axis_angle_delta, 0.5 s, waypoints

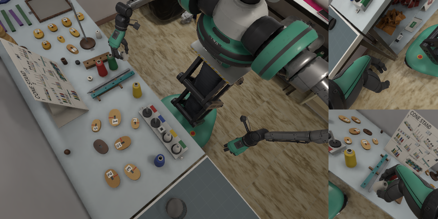R 326 -366 900, -14 14 -98, 98 14 -12, 25, tips 15 25 124, 24 65 126, 6 65 125, -10 42 56, -22 41 51. L 118 364 716, -33 8 -94, -91 24 33, 30, tips 15 -24 124, 24 -69 125, 7 -69 126, -10 -40 66, -22 -39 59. Base. Camera 617 266 1698, -31 -28 -91, -78 62 7

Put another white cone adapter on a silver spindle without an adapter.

right position: 4.7 19.5 2.9; rotation: 0.72 0.36 0.59 2.5; gripper: 1.1; thumb: 0.1 1.4 -0.3; index: -0.1 -0.6 -0.2; middle: 0.0 -0.7 -0.3; ring: 0.0 0.0 0.0; little: 0.0 0.0 0.0
left position: 0.0 0.0 0.0; gripper: 3.1; thumb: 0.0 0.0 0.0; index: 0.0 0.0 0.0; middle: 0.0 0.0 0.0; ring: 0.0 0.0 0.0; little: 0.0 0.0 0.0
base: 0.0 0.0 0.0
